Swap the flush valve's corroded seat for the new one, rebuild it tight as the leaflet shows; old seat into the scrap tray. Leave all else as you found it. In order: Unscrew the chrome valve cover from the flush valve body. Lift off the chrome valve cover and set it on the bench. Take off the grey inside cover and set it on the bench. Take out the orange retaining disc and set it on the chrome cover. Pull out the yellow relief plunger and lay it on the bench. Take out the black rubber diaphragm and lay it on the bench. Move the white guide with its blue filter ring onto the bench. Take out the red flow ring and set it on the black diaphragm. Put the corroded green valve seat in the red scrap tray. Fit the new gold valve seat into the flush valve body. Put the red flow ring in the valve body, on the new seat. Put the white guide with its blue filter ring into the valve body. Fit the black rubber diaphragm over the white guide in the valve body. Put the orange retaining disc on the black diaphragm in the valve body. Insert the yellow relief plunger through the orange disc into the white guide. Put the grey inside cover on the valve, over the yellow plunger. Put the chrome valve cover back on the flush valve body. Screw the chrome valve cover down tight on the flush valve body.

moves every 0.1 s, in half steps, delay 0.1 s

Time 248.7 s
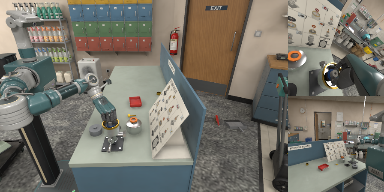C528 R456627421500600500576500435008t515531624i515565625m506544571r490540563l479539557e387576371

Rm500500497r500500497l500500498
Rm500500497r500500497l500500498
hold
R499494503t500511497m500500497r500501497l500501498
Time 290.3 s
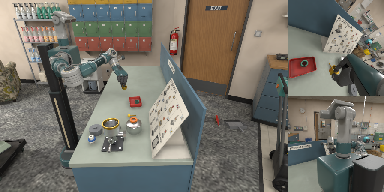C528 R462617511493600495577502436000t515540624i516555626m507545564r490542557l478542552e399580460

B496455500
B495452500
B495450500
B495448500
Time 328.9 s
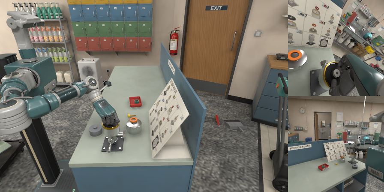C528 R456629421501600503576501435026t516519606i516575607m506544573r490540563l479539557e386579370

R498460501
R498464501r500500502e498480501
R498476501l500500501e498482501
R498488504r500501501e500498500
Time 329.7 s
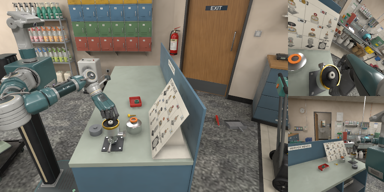C528 R456621421501600503576501436026t516519606i516575607m506544574r490540566l478539560e385576370

Rt501499504i499503506
Rt502491512i498512514
Rt501480517i499523516
Rt496473512i500525509
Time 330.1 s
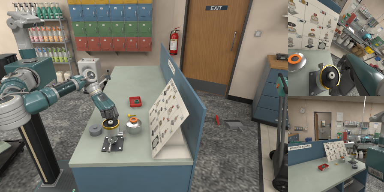C528 R456621421501600503576501435036t518513615i515585619m506544574r490540566l478539560e386576371

Rt498479504
hold
Rt500496499
hold
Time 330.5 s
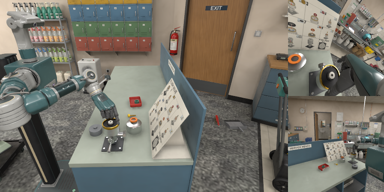C528 R456621421501600503576501436072t515488623i515605624m506544574r490540566l478539560e386576371

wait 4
R503492510t500502501i500492502
R514486520497500499500t500507502i500487502
R529488539t500511501i500484501
R545496555498500501500t500512501i500488500
R555516568t500511500i500490500
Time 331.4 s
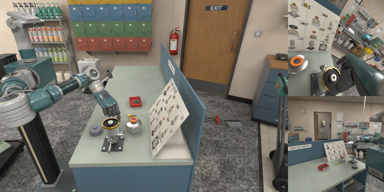C528 R461619426501600502576500436055t515497625i515590626m506544574r490540566l478539560e394575377

R561536573t500510500i500495500e566508563
R560550572t500510500i500495500e561512566
R556554569497500499500t500502500i500496500
R549552562t501511499i501485498m500500498r500500498l500500498
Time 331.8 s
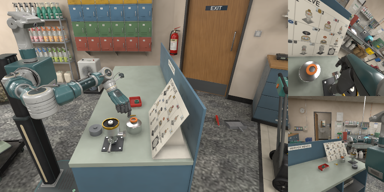C528 R475628441500600501576501435038t515509625i515582626m506544574r490540566l478539560e408577392

R543546554t500502500i500500499m500500501r499500500l501500500
R529532539t500502500i500504500m500500501
R517518525m500500501l500500501
R506508510r500500501
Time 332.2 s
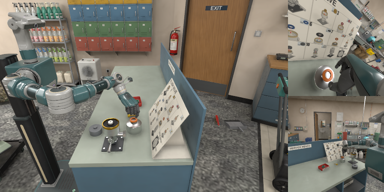C528 R483636451500600500576500435034t515513625i515580625m506544575r490540565l479539559e414581401

R500502504500500500500
hold
hold
R497506502
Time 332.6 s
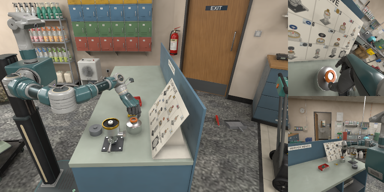C528 R484637452500600500576500435034t515513625i515581625m506544574r490540566l478539560e415581402

R497514502
R497522502
R497524502
R497524502
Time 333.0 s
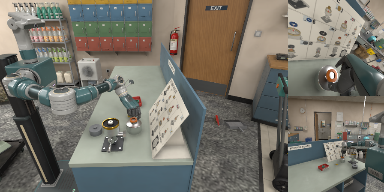C528 R484641452500600500576500435034t515513625i515581625m506544574r490540566l478539560e415584402

R497518502
R497510502
hold
hold
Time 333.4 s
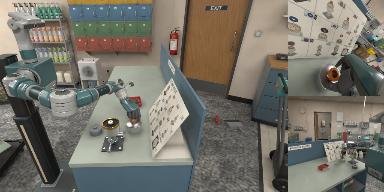C528 R483644452500600500576500435034t515513625i515581625m506544574r490540566l478539560e415585402

Rt500503500i500497500
Rt500505500i500495500
Rt500505500
R498498501t500505500i500495500
Rt500504500i500495500
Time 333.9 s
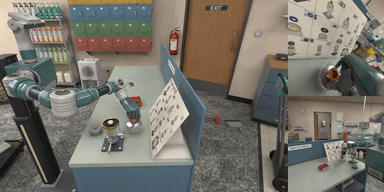C528 R483644452500600500576500435027t515518625i515576625m506544574r490540566l478539560e415585402

Rt499500500i500499500
Rt500504499i500497500m500500499r500500499
Rt500509498i500493499m500500497r500500497l501500497
Ri501492499
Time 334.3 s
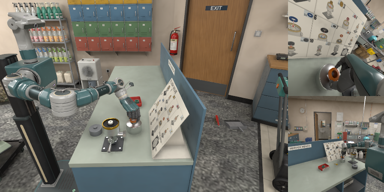C528 R483644452500600500576500435025t515519624i515575626m506544573r490540565l478539559e415585402

Rt500509499i501490499m500500497r500500497
Ri501490498m500500497r500500497l501501497
Rm500500497
Rm500500497r500500497
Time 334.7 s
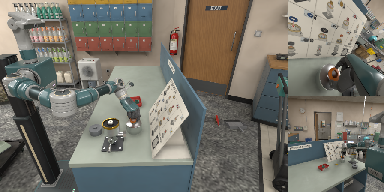C528 R483644452500600500576500435025t515519625i515573625m506544569r490540561l479540555e415585402

Rm500500497r500501497l500500498
R498492501
R498482501i501492499m500500497r500501497l500500498
R497470502
